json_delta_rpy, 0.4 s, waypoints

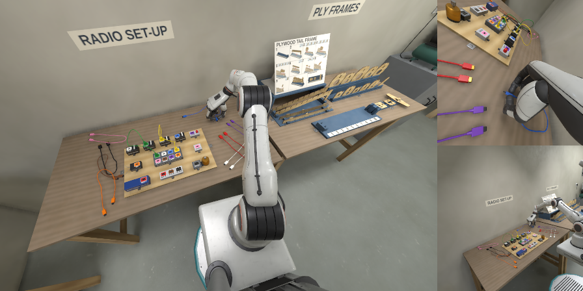R 718 -27 12, -1 -1 -100, -3 100 -1, 0, tips 25 53 154, 26 81 156, 10 64 90, -15 61 80, -31 59 73. Base. Camera 13 138 715, 57 -14 -81, -25 -97 0

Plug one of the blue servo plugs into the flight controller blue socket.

{"arm": {"position": {"x": 0.3, "y": -0.6, "z": -12.8}, "rotation": {"roll": 0.5, "pitch": -0.1, "yaw": 0.1}, "thumb": {"thumb_x": 0.0, "thumb_y": 1.8, "thumb_z": -0.4}, "index": {"index_x": 0.9, "index_y": -4.1, "index_z": -1.7}, "middle": {"middle_x": 0.0, "middle_y": 0.0, "middle_z": -0.1}, "ring": {"ring_x": -0.3, "ring_y": 0.4, "ring_z": -0.4}, "little": {"little_x": 0.4, "little_y": 0.3, "little_z": -1.3}}, "base": {"forward": 0.0, "left": -0.1, "turn_left": 0.0}}
